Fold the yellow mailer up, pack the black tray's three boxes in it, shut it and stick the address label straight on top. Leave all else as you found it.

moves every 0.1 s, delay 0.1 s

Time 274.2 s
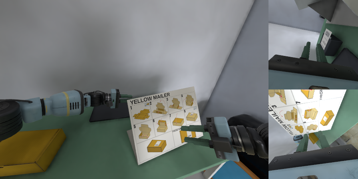C528 R545579303427550546529584454034e640563225 L498585369594516529485599495028e400553294

L509517500
L503506500
L501500500
hold
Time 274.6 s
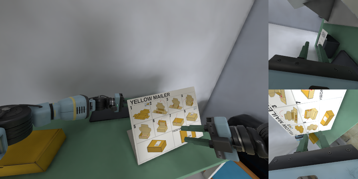C528 R545579303427550546529584454034e640563225 L500588370594516529485599495028e402556295

L501502499
L505512496499501498500
L511524491499501495500
L514530489499501494500
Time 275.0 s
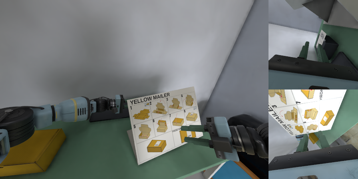C528 R545579303427550546529584454034e640563225 L503595367595512528489599494028e404562295

L514528489499502495500
L516523492499502496500
L519517497499501496500
L522511502499500497500
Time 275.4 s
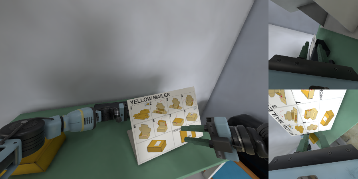C528 R545579303427550546529584454034e640563225 L509603365596506526495600493028e410573295

L522507505499500498500e523505505
L521503506
L520501505
L518500504
